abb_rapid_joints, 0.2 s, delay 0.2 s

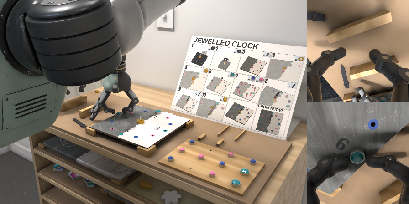R joints 103 -7 -113 81 -67 16 45, 497 97 47, -1 0 -100, -69 72 1, 22, tips 0 -21 129, 23 87 141, 0 19 130, -23 90 140. L joints 119 51 -128 111 -70 12 -60, 494 313 91, 0 0 -100, 91 -42 0, 33, tips 0 26 145, 23 -101 131, 0 -25 147, -23 -102 129. Torso joints 705. Base. Camera -210 -577 465, 75 56 -36, 59 -80 -1
T_ROB_R: MoveAbsJ [102.6,-7.3,-113.4,80.8,-66.8,16.3,45.2], vmax, fine, tool0;
T_ROB_R: g_MoveTo 21.9;
T_ROB_R: Set_thumb [0.0,-21.0,128.7];
T_ROB_R: Set_index [23.0,86.8,141.5];
T_ROB_R: Set_middle [0.0,18.6,130.1];
T_ROB_R: Set_ring [-23.0,89.5,139.7];
T_ROB_L: MoveAbsJ [119.3,51.3,-128.1,110.6,-70.2,11.6,-59.7], vmax, fine, tool0;
T_ROB_L: g_MoveTo 33.3;
T_ROB_L: Set_thumb [0.0,26.1,145.4];
T_ROB_L: Set_index [23.0,-100.6,131.0];
T_ROB_L: Set_middle [0.0,-24.9,146.6];
T_ROB_L: Set_ring [-23.0,-102.4,129.3];
Set_torso [705.3];
Set_base [0.0,0.0,0.0];

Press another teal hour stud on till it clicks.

T_ROB_R: MoveAbsJ [102.7,-8.9,-112.2,81.2,-67.6,16.3,46.6], vmax, fine, tool0;
T_ROB_R: g_MoveTo 29.1;
T_ROB_R: Set_thumb [0.0,-24.6,128.7];
T_ROB_R: Set_index [23.0,97.0,134.3];
T_ROB_R: Set_middle [0.0,23.2,130.1];
T_ROB_R: Set_ring [-23.0,98.3,132.9];
T_ROB_L: g_MoveTo 33.0;
T_ROB_L: Set_thumb [0.0,26.6,145.3];
T_ROB_L: Set_index [23.0,-103.5,128.1];
T_ROB_L: Set_middle [0.0,-25.4,146.6];
T_ROB_L: Set_ring [-23.0,-103.0,129.4];
Set_base [0.0,-0.1,0.0];
